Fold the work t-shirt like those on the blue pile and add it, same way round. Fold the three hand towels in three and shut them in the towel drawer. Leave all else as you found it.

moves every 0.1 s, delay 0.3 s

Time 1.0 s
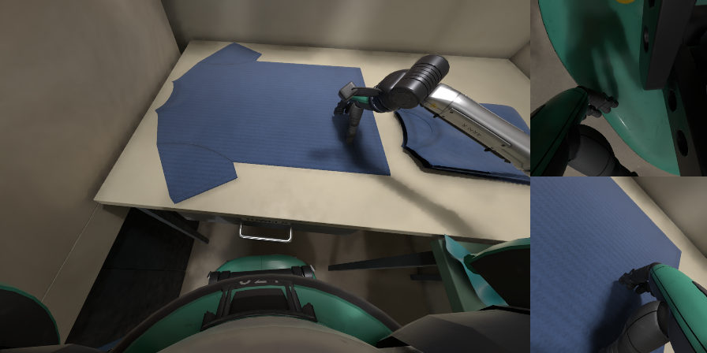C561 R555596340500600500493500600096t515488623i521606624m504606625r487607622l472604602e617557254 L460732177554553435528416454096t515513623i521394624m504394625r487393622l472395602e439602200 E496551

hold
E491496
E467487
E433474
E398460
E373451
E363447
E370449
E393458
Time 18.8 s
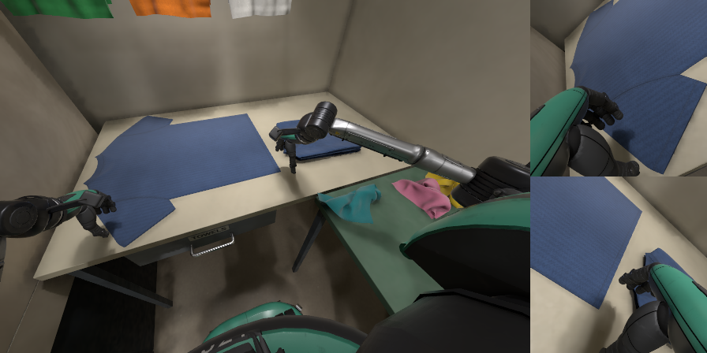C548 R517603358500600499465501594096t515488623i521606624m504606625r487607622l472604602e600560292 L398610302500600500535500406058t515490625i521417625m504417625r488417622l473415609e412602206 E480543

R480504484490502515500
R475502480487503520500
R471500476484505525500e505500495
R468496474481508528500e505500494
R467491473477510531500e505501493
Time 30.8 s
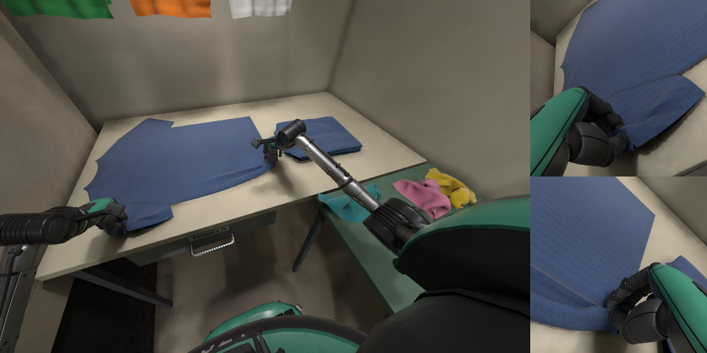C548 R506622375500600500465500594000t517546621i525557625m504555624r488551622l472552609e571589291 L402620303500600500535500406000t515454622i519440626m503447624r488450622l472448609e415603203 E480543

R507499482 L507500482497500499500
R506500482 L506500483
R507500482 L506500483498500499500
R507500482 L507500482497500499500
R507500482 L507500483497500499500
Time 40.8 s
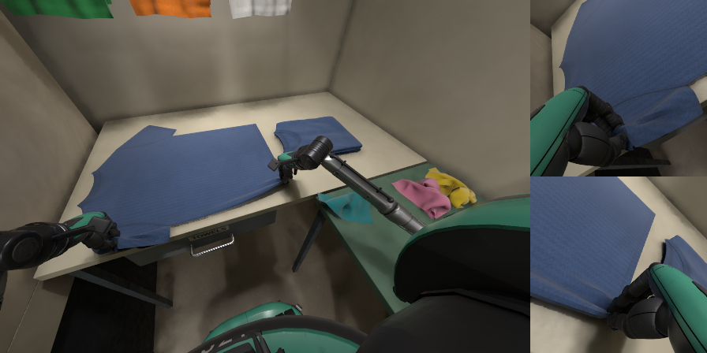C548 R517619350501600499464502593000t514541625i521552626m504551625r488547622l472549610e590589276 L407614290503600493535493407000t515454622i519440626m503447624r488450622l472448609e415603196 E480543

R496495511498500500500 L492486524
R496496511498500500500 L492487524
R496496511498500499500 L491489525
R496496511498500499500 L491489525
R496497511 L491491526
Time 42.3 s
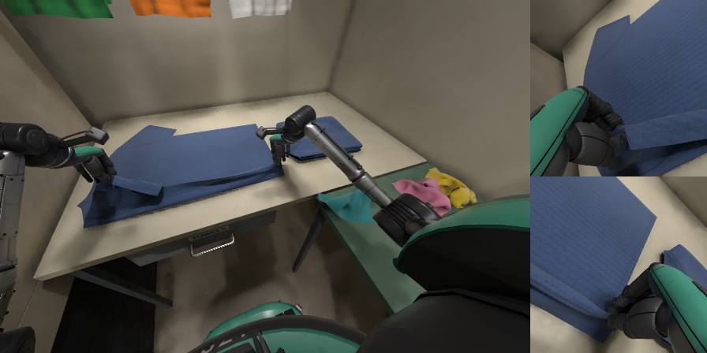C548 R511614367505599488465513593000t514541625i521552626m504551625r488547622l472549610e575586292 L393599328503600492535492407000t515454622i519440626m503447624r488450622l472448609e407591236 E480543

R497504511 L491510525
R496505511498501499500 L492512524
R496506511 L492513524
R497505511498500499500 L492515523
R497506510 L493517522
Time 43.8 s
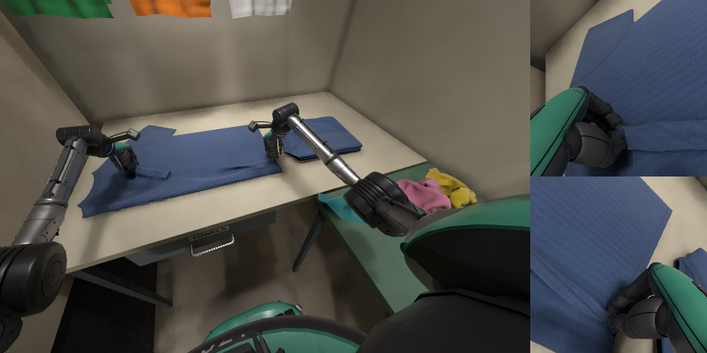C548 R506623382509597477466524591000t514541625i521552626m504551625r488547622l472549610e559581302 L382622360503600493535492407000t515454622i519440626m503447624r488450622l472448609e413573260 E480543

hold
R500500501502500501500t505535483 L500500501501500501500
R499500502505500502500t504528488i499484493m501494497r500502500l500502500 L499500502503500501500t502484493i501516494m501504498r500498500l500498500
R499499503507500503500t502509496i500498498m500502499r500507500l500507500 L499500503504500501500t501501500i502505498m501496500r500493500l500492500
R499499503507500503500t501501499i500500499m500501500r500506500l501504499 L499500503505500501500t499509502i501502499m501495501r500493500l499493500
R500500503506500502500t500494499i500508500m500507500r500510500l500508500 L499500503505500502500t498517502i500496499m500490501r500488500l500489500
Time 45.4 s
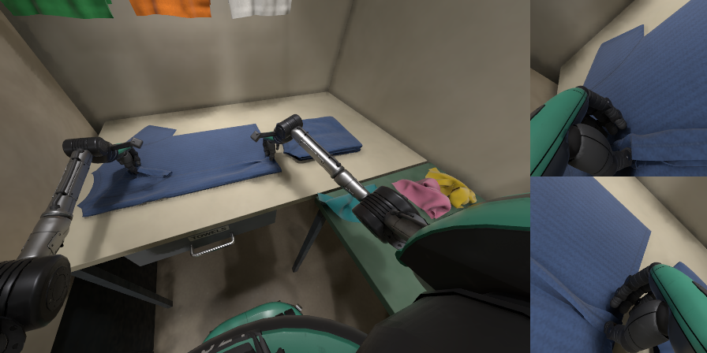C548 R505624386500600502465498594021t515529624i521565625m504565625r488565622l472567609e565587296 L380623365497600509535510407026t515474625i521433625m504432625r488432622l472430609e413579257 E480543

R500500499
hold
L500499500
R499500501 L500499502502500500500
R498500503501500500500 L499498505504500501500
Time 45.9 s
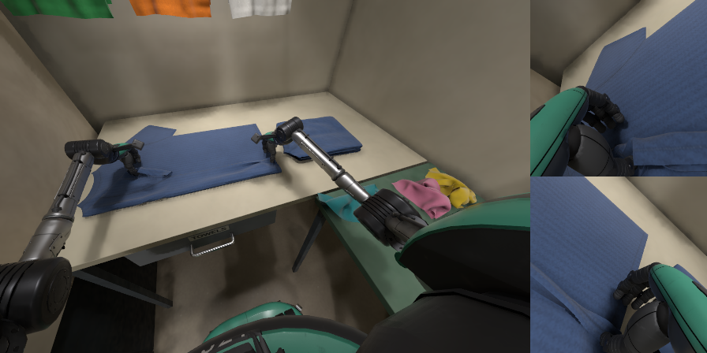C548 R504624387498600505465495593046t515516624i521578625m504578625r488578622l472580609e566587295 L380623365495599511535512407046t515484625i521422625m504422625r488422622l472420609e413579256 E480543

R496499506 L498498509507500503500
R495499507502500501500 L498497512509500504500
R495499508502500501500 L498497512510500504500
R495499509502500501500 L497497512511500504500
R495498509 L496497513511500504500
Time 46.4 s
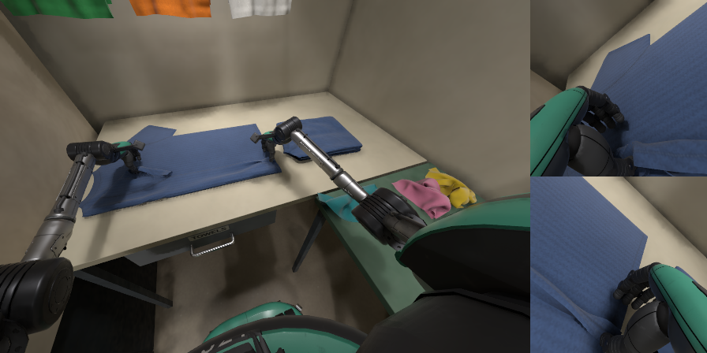C548 R503624389498600506465494593047t515516624i521578625m504578625r488578622l472580609e564587296 L379622368493598518534520408046t515484625i521422625m504422625r488422622l472420609e414579256 E480543

R495498509501500500500 L496497513510500504500
R496498510502500500500 L497496513510500504500
R495496511 L497496511510500503500
R495494511 L498492508508500502500
R495490512 L497488505
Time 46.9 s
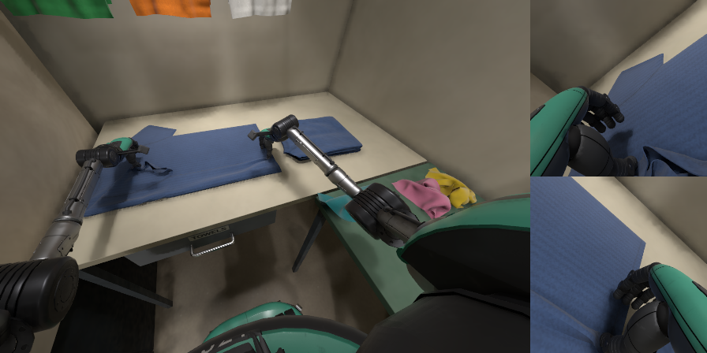C548 R501623393497600508465491593047t515516624i521578625m504578625r488578622l472580609e561586298 L377621376486592535532538413046t515484625i521422625m504422625r488422622l472420609e415580257 E480543

R496488511 L498486504502500501500
R496485510 L498485503
R497483510 L499485502
R498483509 L499484501
R497483509 L500485500501500500500
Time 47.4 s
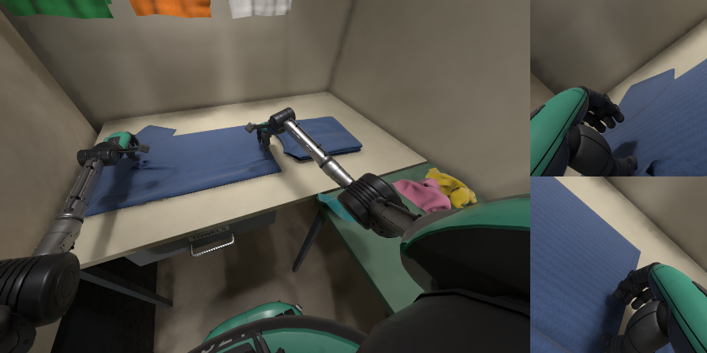C548 R498619399497600509465490593047t515516624i521578625m504578625r488578622l472580609e556582302 L376616380484588544531547417046t515484625i521422625m504422625r488422622l472420609e416579258 E480543

R497484508 L500485500
R497487506 L500488500
R499490504 L500490500
L501495500
R500498501
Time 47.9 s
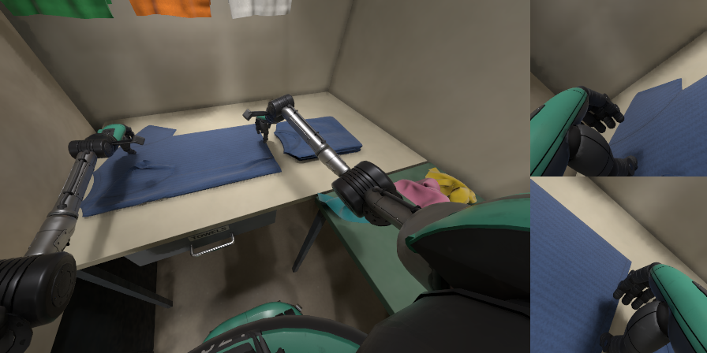C548 R497611404497600509465490593047t515516624i521578625m504578625r488578622l472580609e552577306 L376608380483588545531548418046t515484625i521422625m504422625r488422622l472420609e415578258 E480543

hold
hold
L500500499
R499499498 L499500496 B501500499
R498500496 L498500492500499500500 B504501497
R496500494500499501500 L496500489500498500500 B507501494
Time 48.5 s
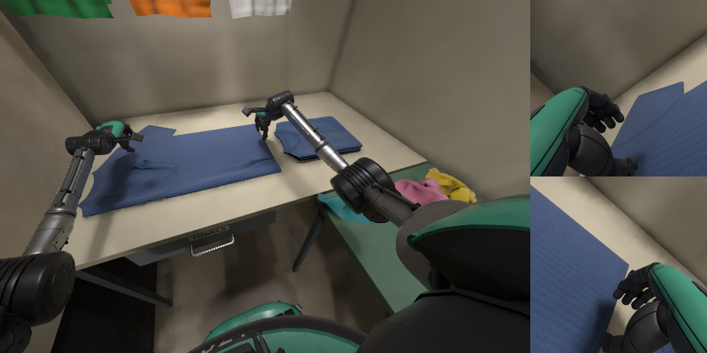C548 R496609405497600509465490593047t515516624i521578625m504578625r488578622l472580609e551575307 L376606380484588545531548418046t515484625i521422625m504422625r488422622l472420609e414578258 E480543

R493501492500498500500 L494500485500498500500 B509501491
R491500490500498500500 L493501482500498500500 B511501489
R491500488500498500500 L494500478500498500500 B513502488
R491500486500497500500 L493500475500497500500 B515502487
R490500486500497500500 L493500474500497500500 B516503486
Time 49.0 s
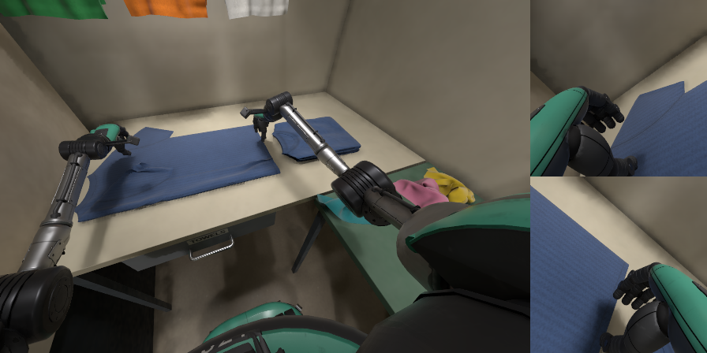C548 R494609402497599510463490592047t515516624i521578625m504578625r488578622l472580609e552577305 L374606375482588545533548419046t515484625i521422625m504422625r488422622l472420609e414582253 E480543

R490500486500497500500 L493500475500497500500 B516503486
R490500486499497500500e505503498 L494501476500498500500 B515502486
R491499486499497500500 L494500476499498500500 B514502487
R494499488 L496499478499498500500 B512502489
R495499490500498500500 L497499482500498500500 B510502491
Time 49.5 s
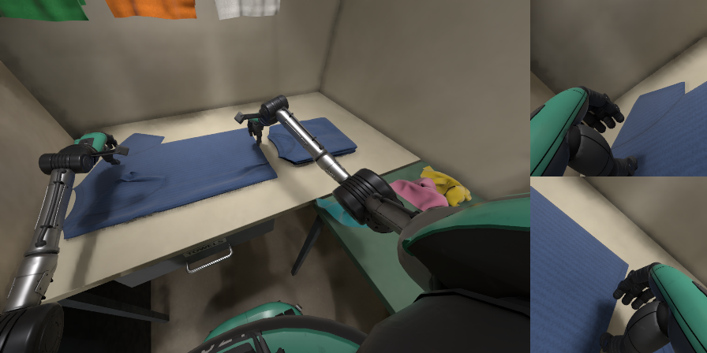C548 R489609395496599510459490590047t515516624i521578625m504578625r488578622l472580609e553580303 L371606362480587544537548421046t515484625i521422625m504422625r488422622l472420609e412590241 E480543

R495499492 L496500486500498500500 B508501492
R497500494500499500500 L498499491 B506501494
hold
R500500498 L500499497
R500499498 L500499496 B501500499
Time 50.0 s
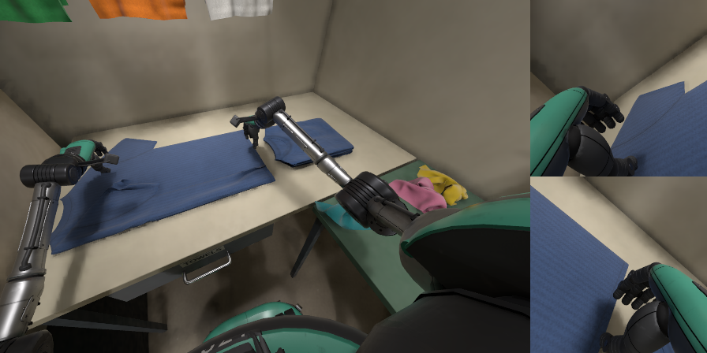C548 R486609390496600509456490589047t515516624i521578625m504578625r488578622l472580609e555581302 L368606353478588543539548422046t515484625i521422625m504422625r488422622l472420609e411595234 E480543

R499499497 L499499495 B503500498
R498500497500499500500 L499500495500499500500 B504500497
R497501496 L498501493 B504501496
R497500495500499500500 L498501491500499500500 B505501495
R496499493500499500500 L498499488500499500500 B506501494
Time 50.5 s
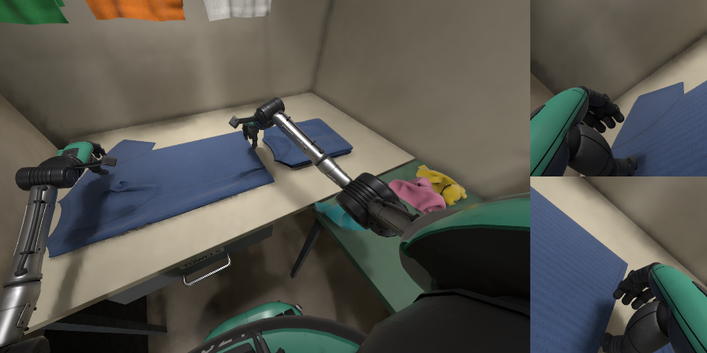C548 R485609389496599509455490589047t515516624i521578625m504578625r488578622l472580609e555582302 L368606351478588543539548422046t515484625i521422625m504422625r488422622l472420609e410595233 E480543

R495499492500498500500 L498500487500498500500 B507501494
R495500492 L498500487 B508501493
R495500492500498500500 L497500485500498500500 B509501492
R495500491 L497500484 B510502491
R495500490500498500500 L497500483500498500500 B510502491
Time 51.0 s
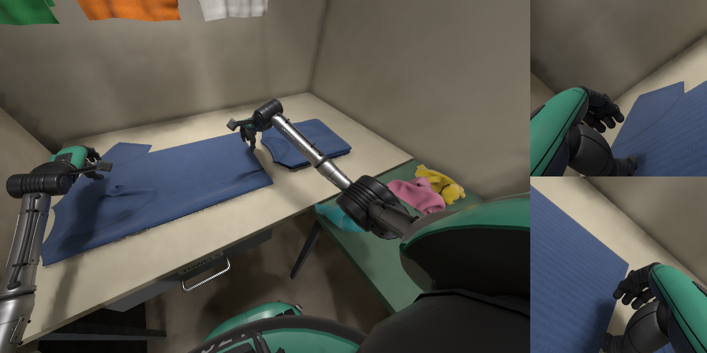C548 R483609385495599509453490588047t515516624i521578625m504578625r488578622l472580609e555583301 L367606346477587543541548423046t515484625i521422625m504422625r488422622l472420609e411597228 E480543

R494499489500498500500 L496500482 B511501491
R494500489500498500500 L497500481500498500500 B511501490
R495500489500498500500 L498499481499498500500 B511502490
R495500489500498500500 L498500481499498499500 B511502490
R494499488500498500500 L498500480500498499500 B511502490
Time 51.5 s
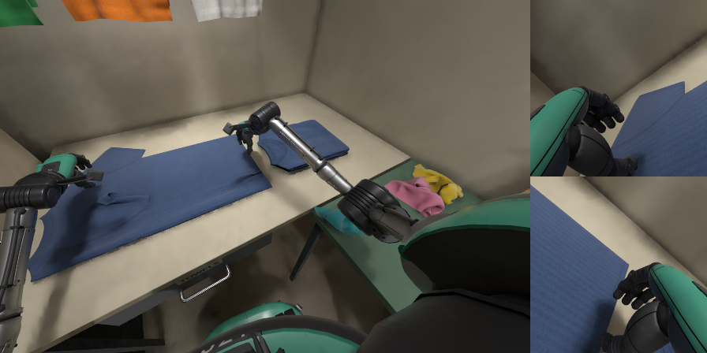C548 R481609380495599509450490586047t515516624i521578625m504578625r488578622l472580609e556585299 L365606337476587542543549424046t515484625i521422625m504422625r488422622l472420609e411599220 E480543

R494500489500498500500 L498500481500498500500 B511502490
R494500489499498500500 L498500482500498500500e499501483 B511502490
R495500489499498500500 L498499482500498500500 B511501490
R495500490500498500500 L498500482500498500500 B510501490
R496500490500498500500 L499500483 B510501491
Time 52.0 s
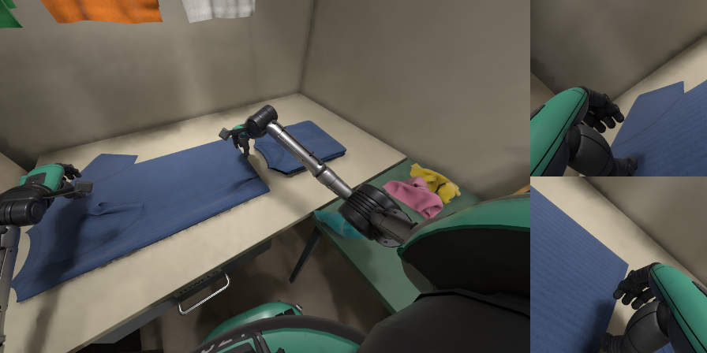C548 R478609375495599509447490584047t515516624i521578625m504578625r488578622l472580609e557586298 L364606327475588541546548426046t515484625i521422625m504422625r488422622l472420609e412601212 E480543

R496499490500498500500 L499499484500498500500 B509502492
R496499491 L499500485 B509501493
R496500492500499500500 L498500486 B508501493
R497499493500499500500 L499500488499499500500 B507501494
R498500494500499500500 L500500490 B506501494
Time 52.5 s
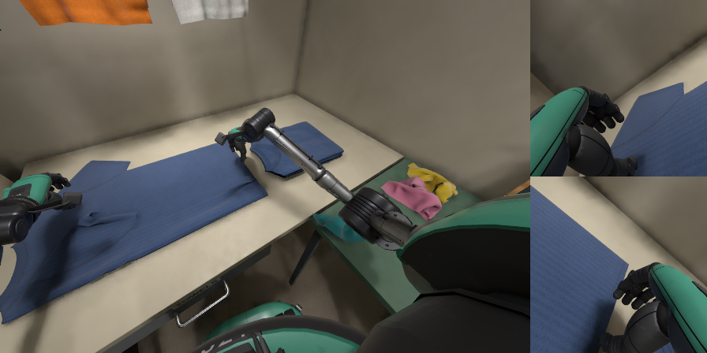C548 R475609369494599508445490583047t515516624i521578625m504578625r488578622l472580609e557588296 L363606318473587540549549427046t515484625i521422625m504422625r488422622l472420609e412602204 E480543

R498499494500499500500 L500499491500499500500 B505501495
R499500496 L499499493 B504501496
R499500497 L499500495500499500500
B502500499
L501500498
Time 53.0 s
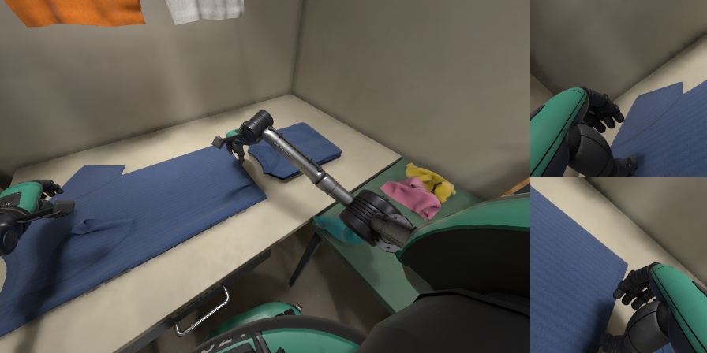C548 R474609366494599508443490582047t515516624i521578625m504578625r488578622l472580609e557589295 L363606313473588540550548428046t515484625i521422625m504422625r488422622l472420609e413602199 E480543

R500499499500499500500 L501499499 B501500499
R499500499 L500500498
R499499498 L500499497 B502500498
R499500497 L499499495 B502500498
R499500497 L499500495500499500500 B503501497
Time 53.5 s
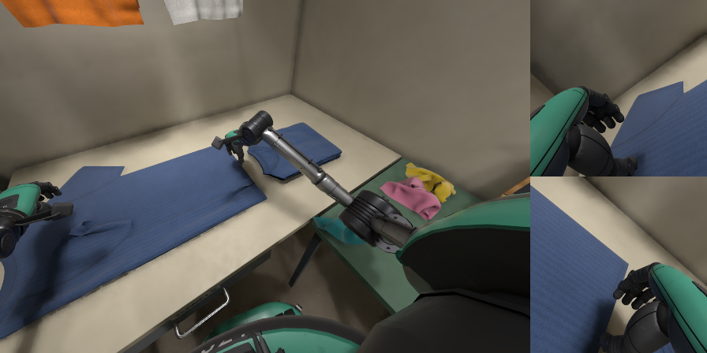C548 R474609365494600508443490581047t515516624i521578625m504578625r488578622l472580609e557589295 L363606312472588539550548428046t515484625i521422625m504422625r488422622l472420609e413602198 E480543

R498500496500499500500 L500501494 B503501497
R498499495 L500500493500499500500 B505501496
R498500495500499500500 L500500492 B505500496
R498500495 L500499492500499500500 B505501495
R498500495500499500500 L500500491 B505501495
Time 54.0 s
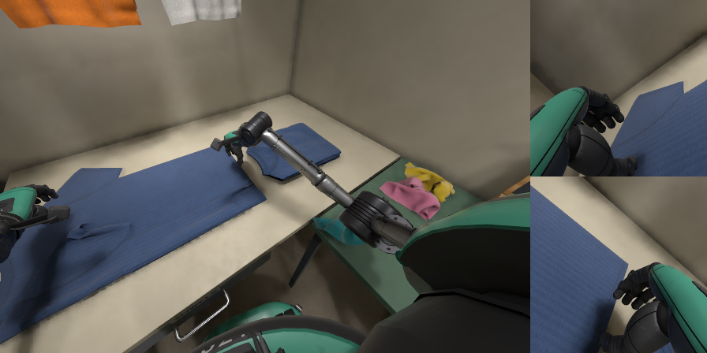C548 R473609364494599508442490581047t515516624i521578625m504578625r488578622l472580609e557589295 L363606309472588539551548429046t515484625i521422625m504422625r488422622l472420609e414602196 E480543

R498500494 L500499490500499500500 B505501495
R498500494500499500500 L499500490 B505500495
R498500494 L500500491500499500500 B505501495
R498499494500499500500 L500499491500499500500 B506501495
R500500500500500500500 L500500500500500500500
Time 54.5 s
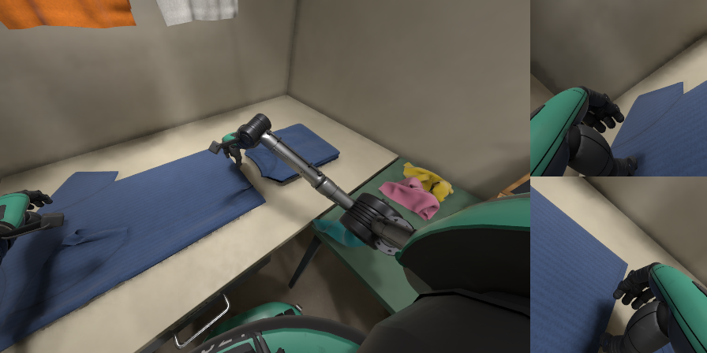C548 R472609361494599509441490580047t515516624i521578625m504578625r488578622l472580609e558590294 L363606304471588539552548430046t515484625i521422625m504422625r488422622l472420609e416602192 E480543

hold
hold
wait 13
E510501
E535503
E570505
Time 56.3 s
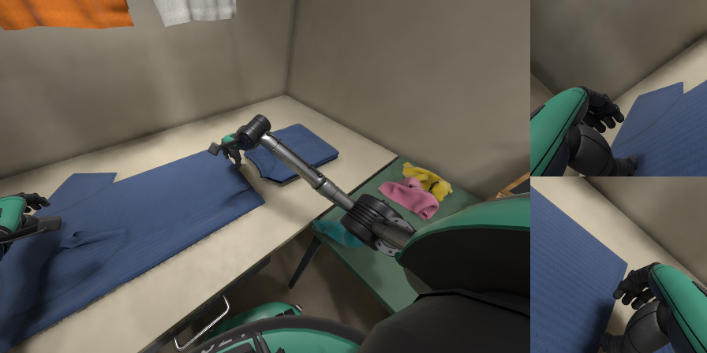C548 R472609360494599509441489580047t515516624i521578625m504578625r488578622l472580609e558590294 L363606303471588539552548430046t515484625i521422625m504422625r488422622l472420609e416602191 E480543

E601508
E616509
E612509
E587506
hold
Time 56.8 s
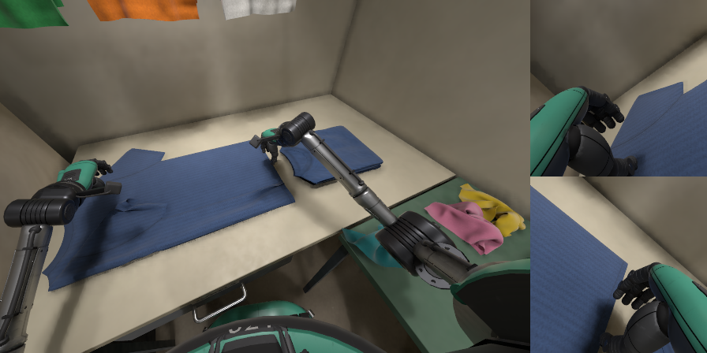C549 R510608362496599510465489593047t515516624i521578625m504578625r488578622l472580609e575589275 L389605338483588545531548418046t515484625i521422625m504422625r488422622l472420609e410602215 E496544

hold
hold
hold
hold
hold
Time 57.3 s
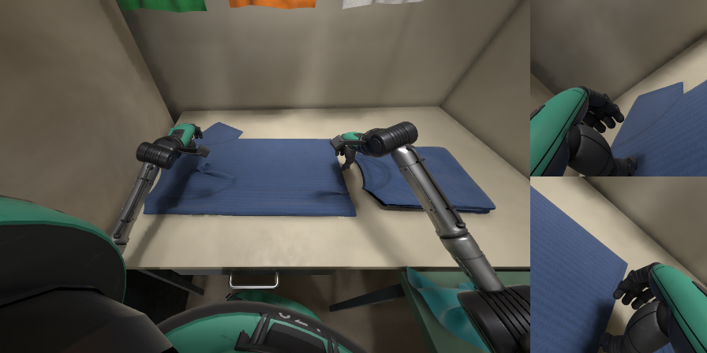C550 R558608350500599511500489599047t515516624i521578625m504578625r488578622l472580609e587589245 L436605369500588548500548412046t515484625i521422625m504422625r488422622l472420609e412601248 E517546

hold
R497500497 L497500494498500500500
R493500494499500500500 L493500487495500500500
R488502490497500500500 L489501479491500500500
R485503487497500500500 L487503474488500500500
R484505484497500500500 L486506471486500500500
R484506482496499500500 L486508471486499500500
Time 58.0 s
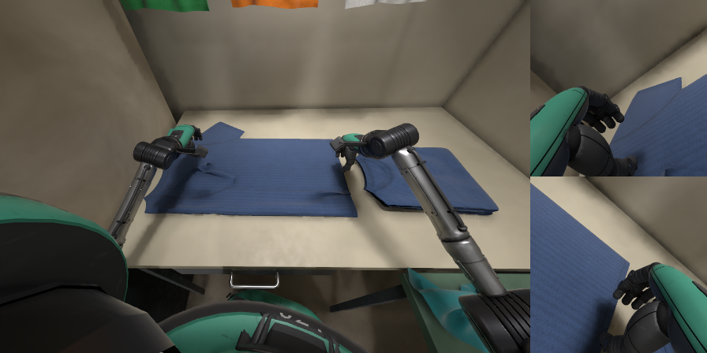C550 R557608348500600510501490600047t515516624i521578625m504578625r488578622l472580609e587589244 L435605366500590545499545410046t515484625i521422625m504422625r488422622l472420609e411600247 E517546

R484508481496499500500 L487510471485499500500
R484510480496499500500 L488511471485500501500
R485512479496500500500 L488514472485500501500
R485514479497500500500 L490516473486500500500
R486518479498500500500 L492521475488500500500
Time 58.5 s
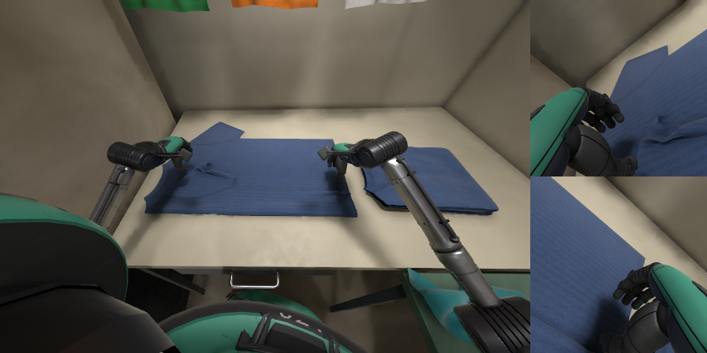C550 R549611338500600504500496600047t515516624i521578625m504578625r488578622l472580609e586592241 L428609350500597522501522403046t515484625i521422625m504422625r488422622l472420609e404597240 E517546

R489521480 L493524478491500500500
R492519484 L495523483493500500500
R494516489 L497518489
R497511494 L499513495498500500500
R499509498 L500509498
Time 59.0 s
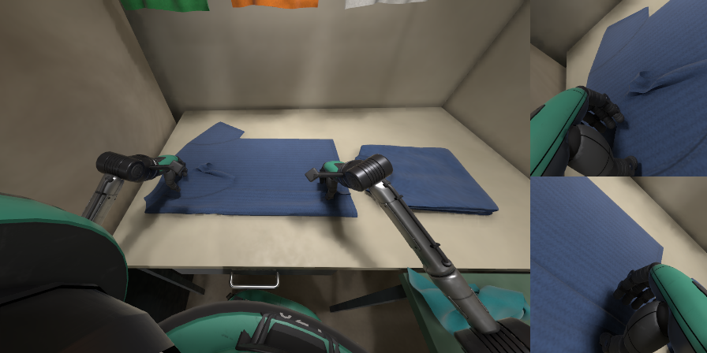C550 R542619328500600500500500600047t515516624i521578625m504578625r488578622l472580609e585596234 L424619337500600503500503400046t515484625i521422625m504422625r488422622l472420609e401594233 E517546

R500506500 L500506500
R500505500 L500505500
R500503500
hold
hold
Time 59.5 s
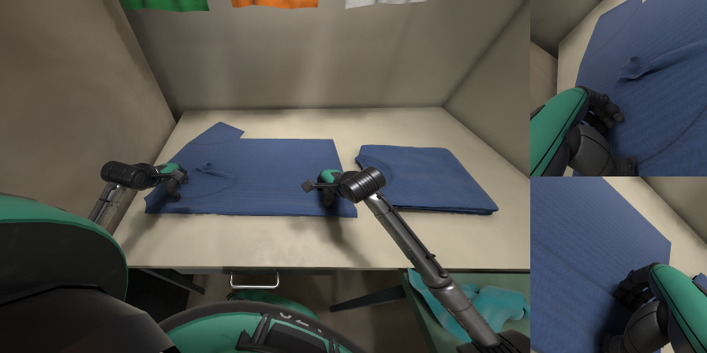C550 R541624326500600500500500600047t515516624i521578625m504578625r488578622l472580609e584598231 L423624335500600500500500400047t515484625i521422625m504422625r488422622l472420609e402594230 E517546

hold
R500502497 L500502497
R500502494 L500502494499500500500
R500502490 L500502490t500501500
R500502488 L500502486
R500502486t500498501 L500502484499500500500i500501500
R501502486 L501502484t500502500
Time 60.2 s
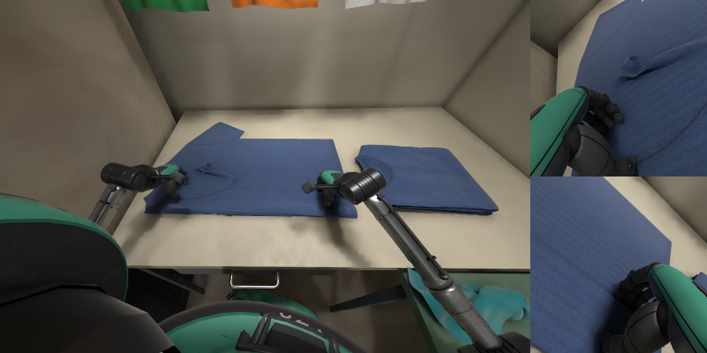C550 R541624325500600500500500600046t515517624i521578625m504578625r488578622l472580609e585598230 L423624334500600500500500400046t515483624i521422625m504422625r488422622l472420609e402594229 E517546

R501502487t500497501 L501502484498500500500
R501503488 L501502485
R501503490t500496500 L501502487t500502500
R501503492t500495500 L500502490
hold
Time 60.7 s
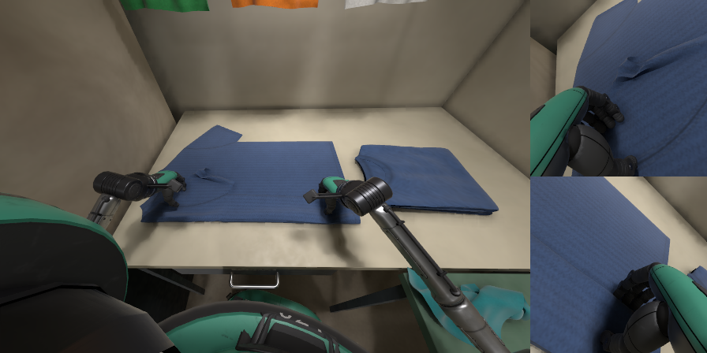C550 R541624318500600500500500600045t515518625i521578625m504578625r488578622l472580609e587598225 L424624326500600499500499400047t515484624i521422625m504422625r488422622l472420609e403593222 E517546

Rt500495500 L500502498
Li500502500
hold
hold
Rt500496500
Rt500496501
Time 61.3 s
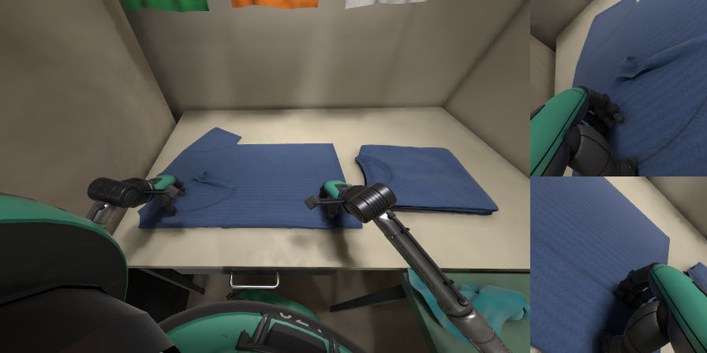C550 R541624315500600500500500600047t515516624i521578625m504578625r488578622l472580609e587598222 L424624322500600499500499400047t515485624i521422625m504422625r488422622l472420609e404592218 E517546

R500502499 L500502498
R501502496t500496501 L501502496
R502503493 L502502492
R503503490 L503502488498500500500t500500501
R503502488 L503502485
R503503486t500497500 L503502484498500500500i500501500
R503503487 L503502485m500500501
R503503489 L503502488498500500500t500501499
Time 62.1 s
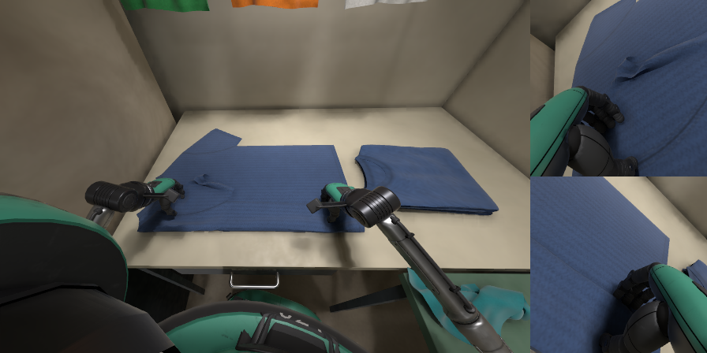C550 R542624312500600500500500600048t515515625i521578625m504578625r488578622l472580609e589598220 L425624319500600498500498400047t515484625i521422625m504422625r488422622l472420609e405591215 E517546

R502503492t500498500 L502502491
hold
hold
Lt500499500
hold
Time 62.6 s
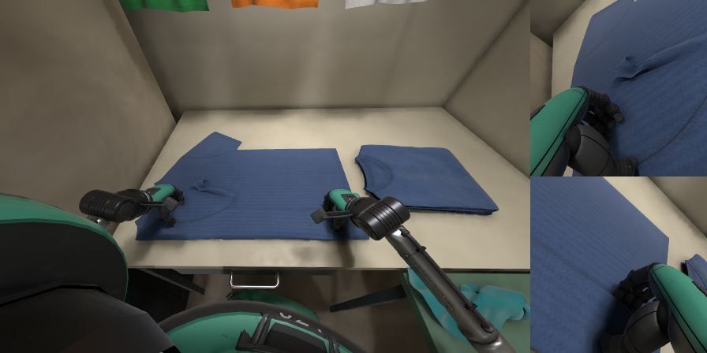C550 R543624307500600500500500600047t515516625i521578625m504578625r488578622l472580609e591597215 L426624313500600497500497400047t515484624i521422625m504422626r488422622l472420609e406589209 E517546

R501500500t499494500i500503500m500503500r500503500l500502500 L500500500t500502500i500498500m500497500r500497500l500497500
R501491501 L500492502
R502482505i500502500e504496510 L501481508i500498500m500497500r500498500
R503473512t500498500 L503472519500501500500
R506472519t500502500 L505471530501502500500
R508478526 L506476539501503500500
R510484530t500503500 L507482544501503500500m500501500
